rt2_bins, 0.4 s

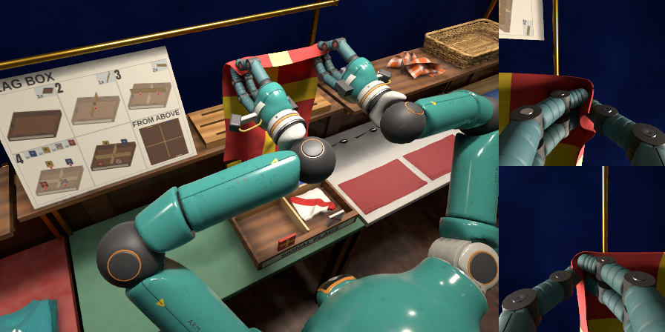R 476 -119 1490, 99 0 14, 14 1 -99, 0, tips 0 -7 146, 12 4 147, -12 6 147. L 476 75 1494, 99 -1 15, -15 0 99, 0, tips 0 9 146, 12 -2 147, -12 -3 147. Base. Camera -9 330 1795, 61 -35 -71, -48 -88 2

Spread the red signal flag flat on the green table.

0 128 128 128 128 128 128 255 128 128 128 128 128 128 128 128 128 128 128 128 128 128 128 255 128 128 128 128 128 128 128 128 128 128 128 128
